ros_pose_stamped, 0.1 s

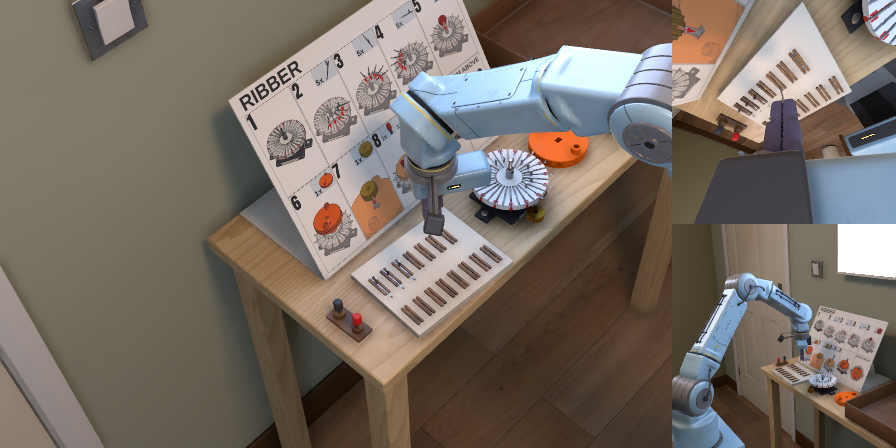R 606 153 851, 0 -1 -100, -54 -84 1, 0. Camera 4 796 1887, 51 -40 -77, -69 -72 -8
pose: {position: {x: 0.6058, y: 0.1525, z: 0.8511}, orientation: {x: 0.960, y: -0.281, z: 0.003, w: 0.003}}
gripper: {position: 0.0002}

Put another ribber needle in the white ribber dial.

pose: {position: {x: 0.6038, y: 0.1045, z: 0.8521}, orientation: {x: 0.874, y: -0.486, z: 0.002, w: 0.004}}
gripper: {position: 0.0000}
